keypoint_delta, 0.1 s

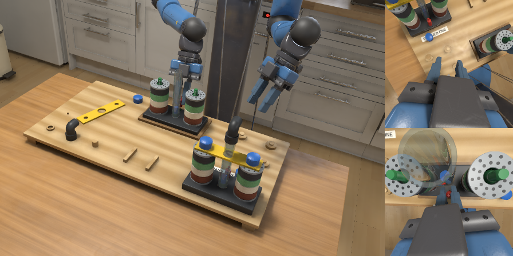R 16 646 996, -12 88 -45, -97 0 24, 14. L 228 549 858, -42 87 -26, -52 0 85, 37. Base. Camera 741, 5 60 80, 100 -8 0

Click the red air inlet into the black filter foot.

R501504500494501502506501499 L500500500 B500500500
